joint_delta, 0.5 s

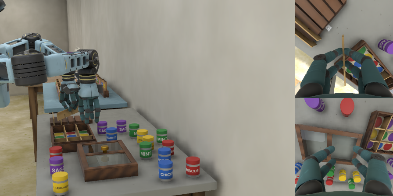R joints 113 77 -108 126 96 -90 -42, 381 -290 161, 0 0 -100, 0 100 0, 41, tips 19 -29 131, 19 29 131, -19 29 131, -19 -29 131. L joints 109 43 -113 119 -85 75 20, 406 135 113, 3 2 -100, 61 -79 1, 0, tips 19 6 130, 19 -8 131, -19 -6 131, -19 8 130. Torso joints 683. Base. Camera 25 -1636 502, 39 90 -19, 91 -40 -1

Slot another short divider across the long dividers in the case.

R500501500501500500499501t500500500i500500500m500500500r500500500 L459294561414509498373500t500486493i500522487m500524486r500478488
